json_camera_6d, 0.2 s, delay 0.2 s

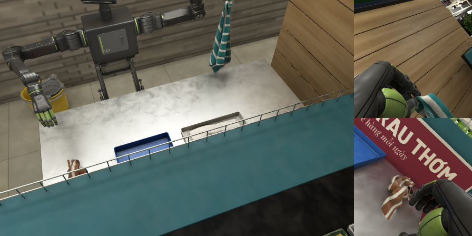R -597 10 1455, 17 81 57, 49 43 -76, 49, tips 15 15 124, 21 79 125, 4 78 125, -13 79 122, -27 81 110. L 254 -596 1519, 71 64 29, -57 29 77, 0, tips 14 -45 121, 20 -56 126, 4 -50 123, -12 -48 122, -28 -50 109. Base. Camera 2164, -2 -64 -77
{"right": {"position": [-0.597, 0.010, 1.455], "rotation": [0.857, -0.407, 0.317, 0.486, 0.429, -0.762], "gripper": 0.049, "thumb": [0.015, 0.015, 0.124], "index": [0.021, 0.079, 0.125], "middle": [0.004, 0.078, 0.125], "ring": [-0.013, 0.079, 0.122], "little": [-0.027, 0.081, 0.110]}, "left": {"position": [0.254, -0.596, 1.519], "rotation": [-0.411, 0.709, -0.573, -0.573, 0.288, 0.768], "gripper": 0.000, "thumb": [0.014, -0.045, 0.121], "index": [0.020, -0.056, 0.126], "middle": [0.004, -0.050, 0.123], "ring": [-0.012, -0.048, 0.122], "little": [-0.028, -0.050, 0.109]}, "base": [0.000, 0.000, 0.000]}

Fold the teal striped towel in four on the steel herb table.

{"right": {"position": [-0.597, 0.010, 1.455], "rotation": [0.857, -0.406, 0.317, 0.486, 0.429, -0.761], "gripper": 0.048, "thumb": [0.015, 0.015, 0.124], "index": [0.021, 0.079, 0.125], "middle": [0.004, 0.078, 0.125], "ring": [-0.013, 0.080, 0.122], "little": [-0.027, 0.081, 0.109]}, "left": {"position": [0.255, -0.596, 1.519], "rotation": [-0.411, 0.708, -0.574, -0.573, 0.289, 0.767], "gripper": 0.000, "thumb": [0.019, -0.064, 0.112], "index": [0.020, -0.040, 0.119], "middle": [0.004, -0.047, 0.121], "ring": [-0.012, -0.048, 0.122], "little": [-0.028, -0.050, 0.109]}, "base": [0.000, 0.000, 0.000]}
